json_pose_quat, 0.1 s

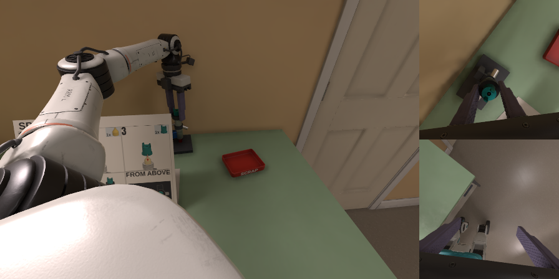R 410 -160 340, 0 0 -100, 0 -100 0, 128. L 393 691 155, 0 0 -100, 31 -95 0, 44. Base. Head 55 36. Camera 120 72 517, 46 66 -59, 82 -57 0
{"right": {"position": [0.410, -0.160, 0.340], "rotation": [0.001, -1.000, 0.001, -0.001], "gripper": 0.128}, "left": {"position": [0.393, 0.691, 0.155], "rotation": [0.001, -0.988, -0.158, -0.001], "gripper": 0.044}, "base": [0.000, 0.000, 0.000], "head": [0.961, 0.629]}

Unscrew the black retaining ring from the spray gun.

{"left": {"position": [0.394, 0.690, 0.155], "rotation": [0.001, -0.988, -0.154, -0.001], "gripper": 0.059}, "head": [0.959, 0.629]}
